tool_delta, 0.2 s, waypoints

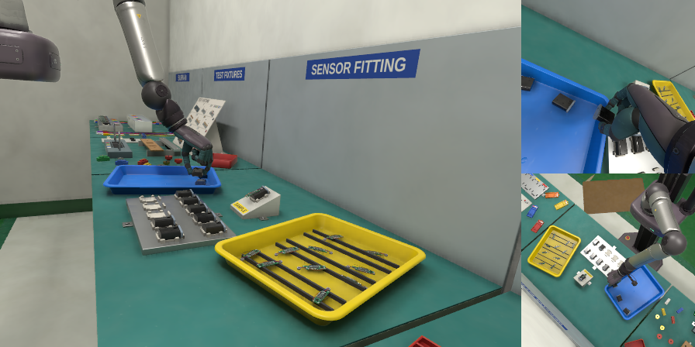R -167 225 929, -1 100 6, 100 1 7, 14, tips 15 26 124, 16 67 125, 7 45 63, -10 42 56, -22 42 51. Base. Camera 1096, 2 23 97, 100 -7 0

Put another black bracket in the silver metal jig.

R434483486499498539486t501510497i501490498m500500500r500500500l500500500 B500500500
